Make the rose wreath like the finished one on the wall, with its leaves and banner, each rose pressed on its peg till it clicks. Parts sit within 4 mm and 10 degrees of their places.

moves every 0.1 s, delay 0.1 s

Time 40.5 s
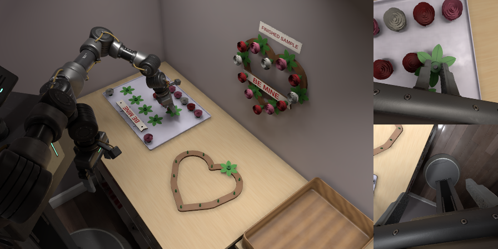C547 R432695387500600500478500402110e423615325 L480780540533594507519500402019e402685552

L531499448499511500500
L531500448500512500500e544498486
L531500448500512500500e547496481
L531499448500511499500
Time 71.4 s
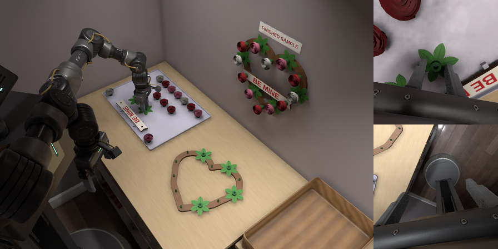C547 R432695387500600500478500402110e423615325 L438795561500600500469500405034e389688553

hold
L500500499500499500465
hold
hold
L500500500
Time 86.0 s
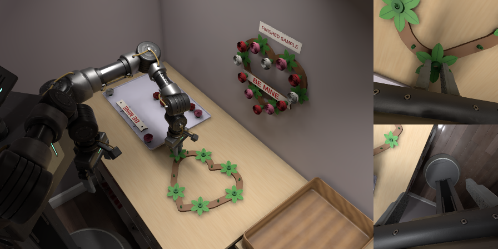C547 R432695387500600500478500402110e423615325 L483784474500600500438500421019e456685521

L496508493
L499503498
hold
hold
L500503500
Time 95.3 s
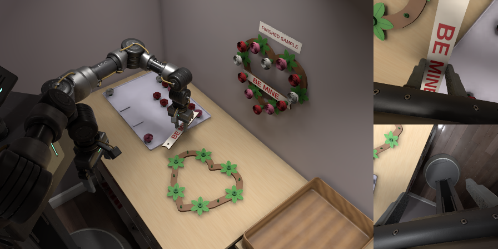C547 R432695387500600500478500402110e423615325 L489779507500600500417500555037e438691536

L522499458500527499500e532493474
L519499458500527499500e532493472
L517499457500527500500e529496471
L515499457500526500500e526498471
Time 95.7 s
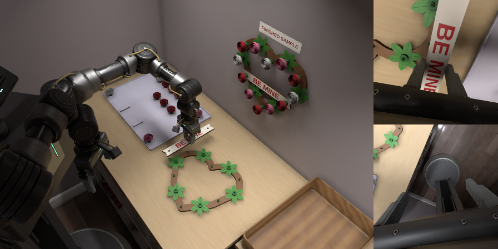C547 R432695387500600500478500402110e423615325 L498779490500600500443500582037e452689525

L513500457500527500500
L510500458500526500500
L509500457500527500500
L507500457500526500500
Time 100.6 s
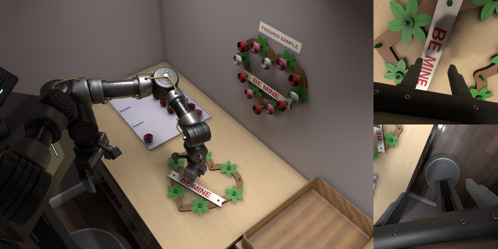C547 R432695387500600500478500402110e423615324 L503784442499600501542500591049e475691486

L492491551501463504500e486485536
L492497551500462504500e483495538
L492500549500462504500
L493500550500462504500
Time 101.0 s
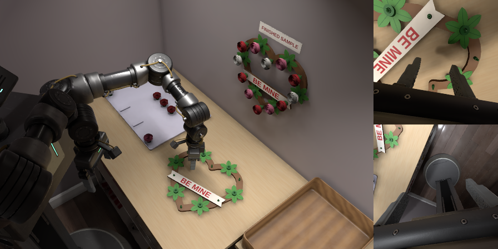C547 R432695387500600500478500402110e423615324 L500781462493600499491500600056e469686502

L493500550499462504500
L493500549498463503500
L493500549498463503500
L493499549498463503500
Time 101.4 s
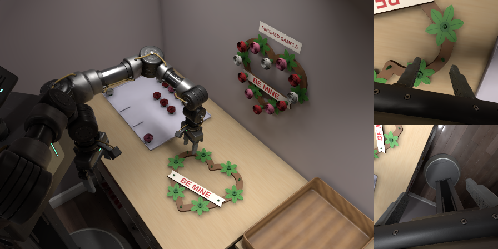C547 R432695387500600500478500402110e423615324 L497781482490599492441501581056e459688517

L494499549498463503500
L495499549497462502500
L495500549497462501500
L495500549497462501500
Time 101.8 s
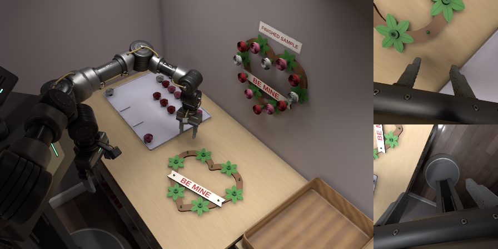C547 R432695387500600500478500402110e423615324 L495780503493598484408500540056e448689529

L495500549496463501500
L496500549496463500500
L496499549497463499500
L496499549497463499500
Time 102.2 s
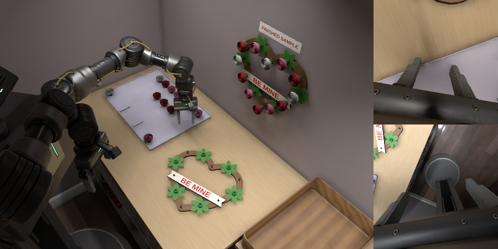C547 R432695387500600500478500402110e423615324 L493781523503597477401500487056e436690538

L496499550497463498500
L496500551497463498500
L496500552497463498500
L496500552497462497500
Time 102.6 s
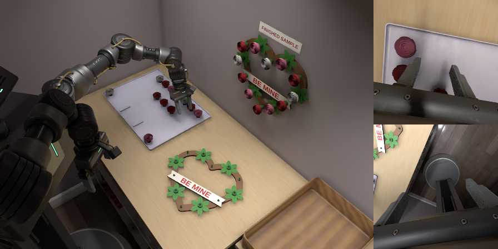C547 R432695387500600500478500402110e423615324 L492780544517596478421500439056e426689544

L496500551498463497500
L496501547499467497500
L497503541499471497500
L498506530500478498500
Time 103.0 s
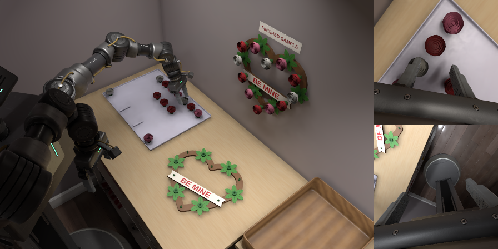C547 R432695387500600500478500402110e423615324 L490781564529595486459500409056e419689547

L499507520500485498500
L499505510
hold
hold
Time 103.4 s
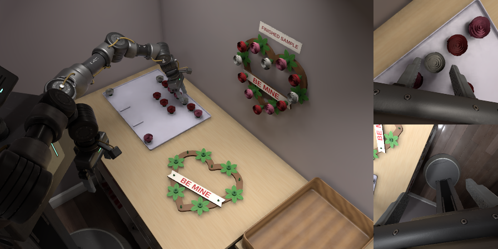C547 R432695387500600500478500402110e423615324 L490783571533594492477500403056e418690547

hold
hold
L504510499
L507519499500499500500
L506522499
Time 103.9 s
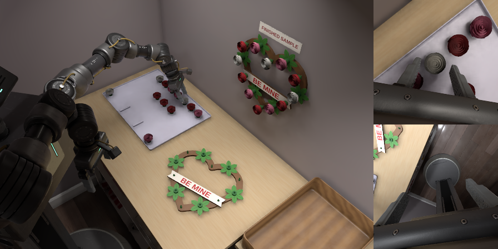C547 R432695387500600500478500402110e423615325 L491785571534594492476500403056e418690547

L503517500500500500482
L500510500
L499504499
hold
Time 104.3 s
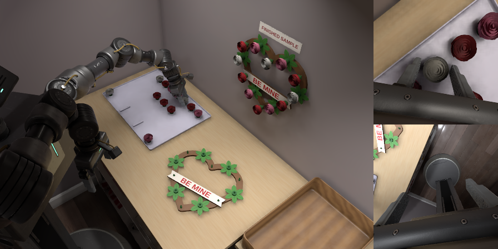C547 R432695387500600500478500402110e423615324 L492792571533594492477500403056e422695545

hold
hold
hold
hold
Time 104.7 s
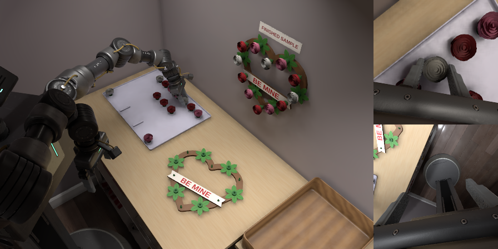C547 R432695387500600500478500402110e423615324 L492792571533594492477500403043e422695545

hold
hold
hold
hold
L500485500500500500497
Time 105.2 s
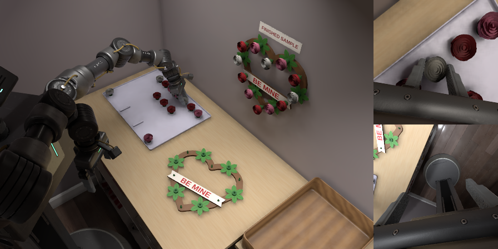C547 R432695387500600500478500402110e423615325 L492792571533594492477500403039e422695545

L501469498
L504459487
L509460472
L515470459500501500500
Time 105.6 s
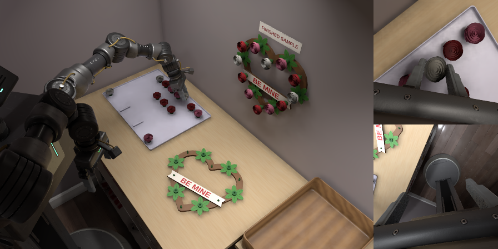C547 R432695387500600500478500402110e423615325 L493780567534594492477500403038e419690547

L519483450500502501497
L522494445
Re499500500 L522498445500501500500e516500494
L521500444500502500500
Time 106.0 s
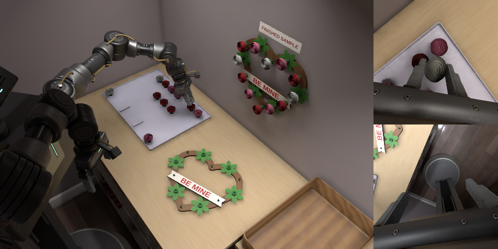C547 R432695387500600500478500402110e423615325 L501773547533594492475500403037e419688547

L521499444
L520500444499502500497
L521500445
L521500444500501500500
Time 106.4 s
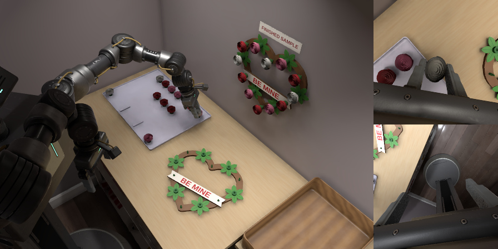C547 R432695387500600500478500402110e423615325 L509773525533594491473500404036e428688543

L521500445500502500500
L521500444
L521500444
L521500444500501500500e534503472
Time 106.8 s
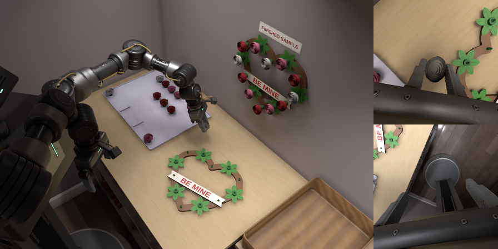C547 R432695387500600500478500402110e423615325 L518773502533594490471500404035e440691535

L521499444500502500500
L521499446500502500500
L521500445
L521500445500501500500
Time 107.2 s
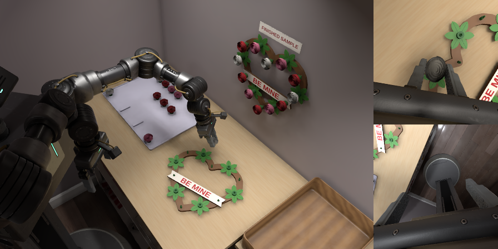C547 R432695387500600500478500402110e423615325 L526773479532594489469500405035e454693523

L521499444500502500500
L521499444
L520500445e526499454
L520501444500501500500
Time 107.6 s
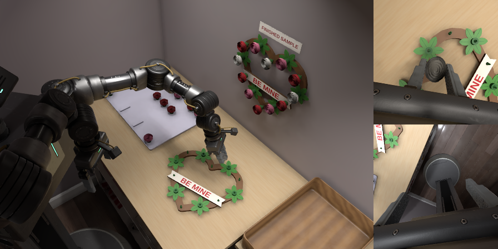C547 R432695387500600500478500402110e423615325 L535773457532594489467500406035e466695505

L521501445500502499500
L519504450
L516507457500501500500
L511510469500501500500
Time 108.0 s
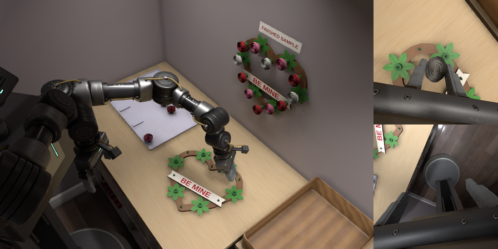C547 R432695387500600500478500402110e423615325 L542775435532594488466500406035e475695485

L507510482
L503507492
hold
hold
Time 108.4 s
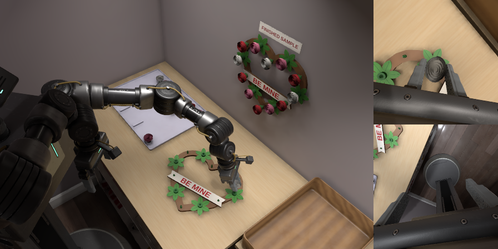C547 R432695387500600500478500402110e423615325 L545778428532594488465500406035e477698474

hold
hold
L499506500
L499511501
L499515501
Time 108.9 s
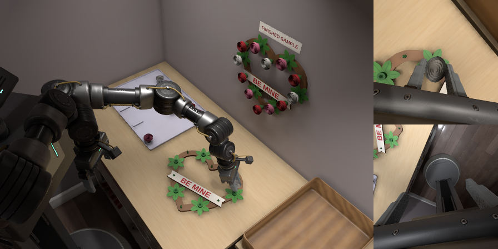C547 R432695387500600500478500402110e423615324 L545779428532594488465500406035e477698474

L500515500
L500514500
L500511499500500500495
L500510499
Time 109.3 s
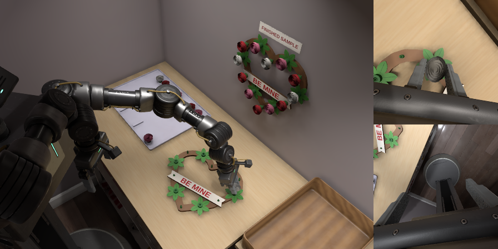C547 R432695387500600500478500402110e423615324 L545785429532594488465500406035e476702473

L500508500
L500508500
L499507500500500500495
L499508501
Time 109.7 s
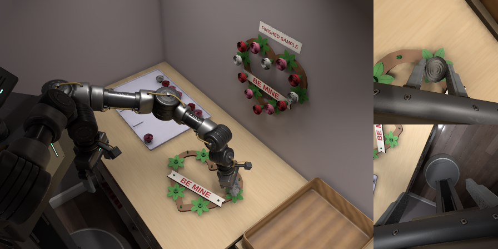C547 R432695387500600500478500402110e423615324 L545787428532594488465500406038e476704472

L499507501501500500495
hold
L499507501501500501495
hold
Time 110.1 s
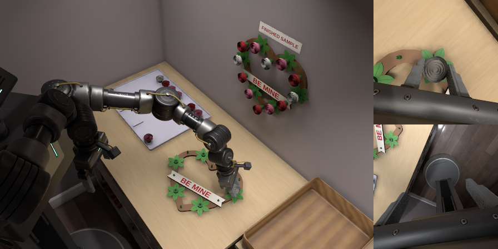C547 R431695387500600500478500402110e423615324 L545788428533594488465500406042e476704472

L499507501500500501505
hold
hold
L500503500
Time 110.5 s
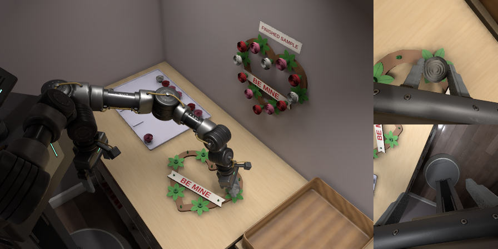C547 R431695387500600500478500402110e423615324 L545788428533594487465500406043e476704472

L500501500501500501511
L500500500
L500495500
L499483501
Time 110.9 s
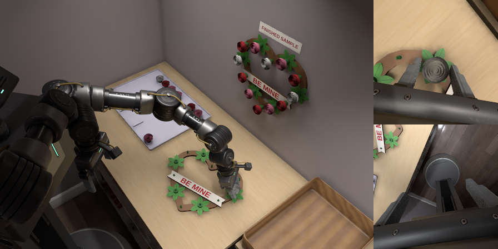C547 R432695387500600500478500402110e423615324 L545788428532594488465500406054e476704471

L498471505e502482511
L496471524e498479529
L492480543500499500503
L489490557500498501500
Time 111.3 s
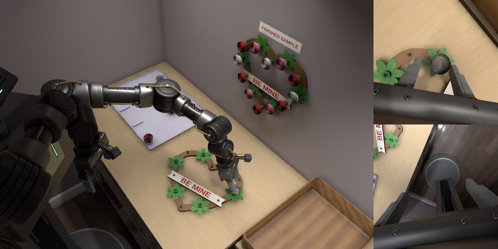C547 R432695387500600500478500402110e423615324 L544778434533594489465501406054e476698477

L487495559499497501500
L486499560
L485500558500498500500
L484500557501498500500
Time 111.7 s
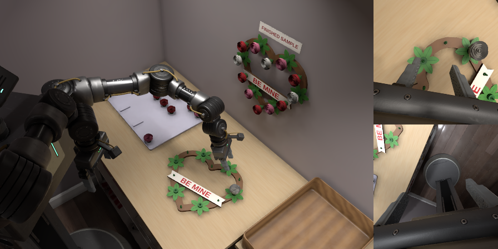C547 R432695387500600500478500402110e423615324 L539776458532594489468500405057e470696498

L483500557500498500500e476493541
L482500557500498500500e473493540
L481500557500498500500
L480500556500497500500
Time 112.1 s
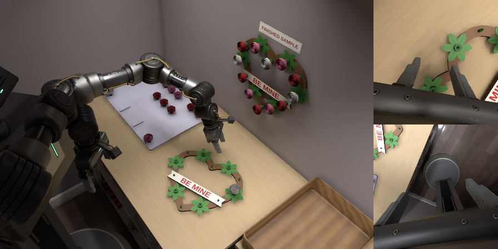C547 R432695387500600500478500402110e423615324 L532776481533594490471500404057e460694515

L481499555
L479500555500498500500
L478500556500498500500
L477500556500497500500
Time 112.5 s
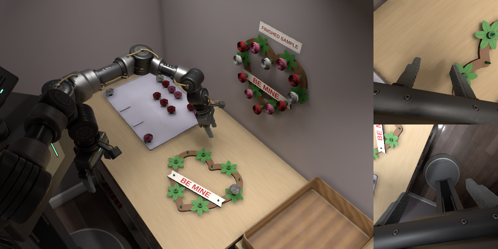C547 R432695387500600500478500402110e423615324 L524776504533594491474500403057e447693529

L476500555
L475500554500498500500
L474499554500498500500
L473499553500498500500
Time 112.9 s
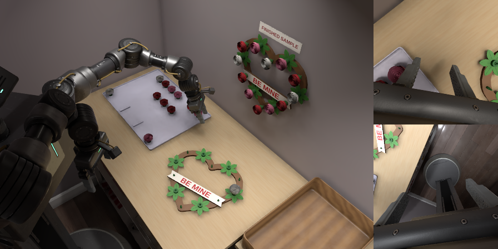C547 R432695387500600500478500402110e423615324 L514776527534594492477500403057e435692538

L473500553500497500500
L472500552
L471500551500498500500
L470499551501498500500
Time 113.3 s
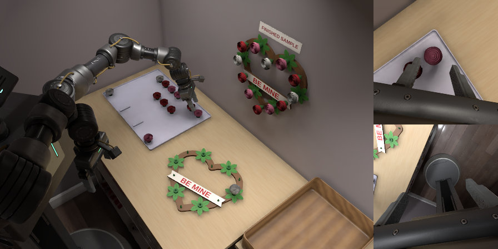C547 R432695387500600500478500402110e423615324 L503776548534594493480500402057e424689545

L469500552501497500500
L468501551500497500500
L468503550
L471507544500498500500
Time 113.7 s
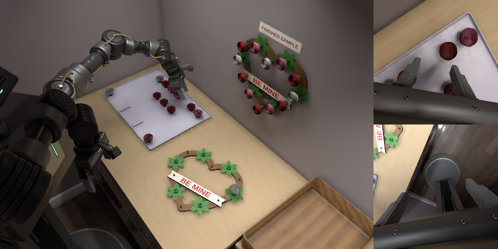C547 R432695387500600500478500402110e423615324 L491777570534594494484500401057e415687548

L475511537
L483514524
L490515513
L497510504
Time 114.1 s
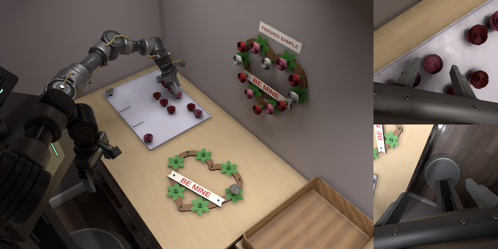C547 R432695387500600500478500402110e423615324 L482781583534594495485500401057e414688549

L499504501501499501500
hold
hold
hold
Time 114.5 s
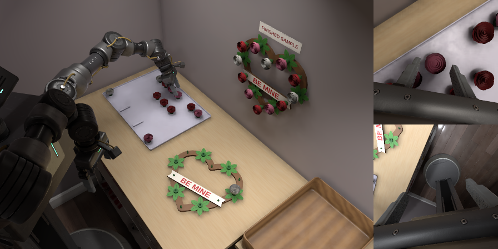C547 R432695387500600500478500402110e423615324 L481783584533594495486500401057e415689548

L503509500
L505518499
L505521498
L502517499500500499481
